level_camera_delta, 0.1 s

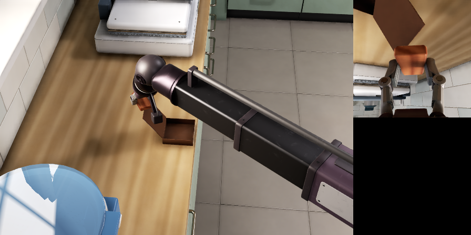R -109 927 1010, -19 88 44, -91 1 -40, 33. Camera 1057, -1 70 71, 100 2 0

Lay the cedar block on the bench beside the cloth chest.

R484500501500518500492
